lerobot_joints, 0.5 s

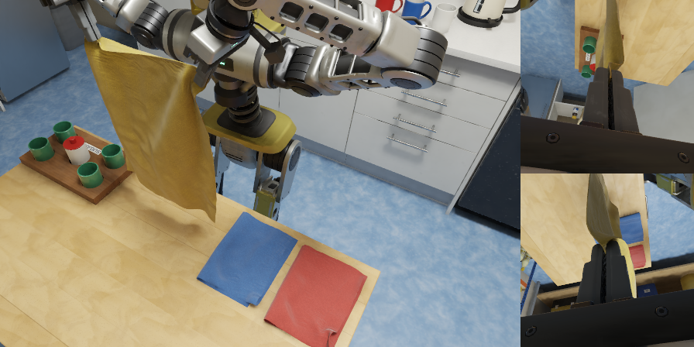R joints 158 49 -110 106 -32 96 154, 289 -160 1302, 2 27 -96, -100 8 0, 2. L joints 142 50 -97 104 -33 89 -30, 309 119 1301, -4 -46 -89, 100 -7 0, 2. Torso joints 447. Base. Camera 794 490 1691, -61 -32 -72, -47 88 1
{"right_j1.pos": 158.3, "right_j2.pos": 48.8, "right_j3.pos": -110.5, "right_j4.pos": 106.4, "right_j5.pos": -31.8, "right_j6.pos": 95.6, "right_j7.pos": 154.4, "right_grip.pos": 1, "left_j1.pos": 142.1, "left_j2.pos": 50.2, "left_j3.pos": -96.7, "left_j4.pos": 104.4, "left_j5.pos": -32.8, "left_j6.pos": 89.2, "left_j7.pos": -30.0, "left_grip.pos": 2, "t1.pos": 446.6, "forward.pos": 0.0, "left.pos": 0.0, "turn_left.pos": 0.0}

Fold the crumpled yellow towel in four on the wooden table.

{"right_j1.pos": 158.3, "right_j2.pos": 48.7, "right_j3.pos": -110.5, "right_j4.pos": 106.3, "right_j5.pos": -31.8, "right_j6.pos": 95.6, "right_j7.pos": 154.4, "right_grip.pos": 0, "left_j1.pos": 142.1, "left_j2.pos": 50.3, "left_j3.pos": -96.6, "left_j4.pos": 104.4, "left_j5.pos": -32.8, "left_j6.pos": 89.2, "left_j7.pos": -30.2, "left_grip.pos": 0, "t1.pos": 446.6, "forward.pos": 1.0, "left.pos": 0.0, "turn_left.pos": 1.1}
